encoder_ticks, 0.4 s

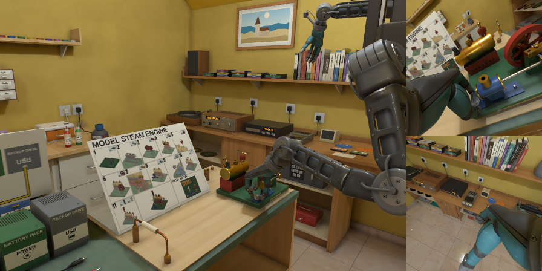R joints 2 135 11 105 -66 78 -61, 492 -417 559, 36 33 -87, 4 -94 -34, 96, tips 15 -12 123, 21 106 124, 4 106 125, -13 107 122. L joints -30 26 -8 131 -2 -65 36, 353 258 49, -1 0 -100, -99 -15 1, 12, tips 15 -27 124, 16 -63 124, 7 -45 70, -10 -42 62. Torso joints 595. Base. Camera -122 1103 503, 64 -73 -24, -75 -66 1
2066,3587,2178,3237,1296,2930,1356,96,15,-12,123,21,106,124,4,106,125,-13,107,122,1708,2346,1953,3542,2022,1309,2452,12,15,-27,124,16,-63,124,7,-45,70,-10,-42,62,595,0,0,2048

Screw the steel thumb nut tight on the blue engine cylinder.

2066,3587,2178,3237,1296,2930,1356,96,15,-12,123,21,106,124,4,106,125,-13,107,122,1708,2346,1953,3542,2023,1309,2452,0,13,-42,121,19,-49,120,7,-45,70,-10,-42,62,595,0,0,2048
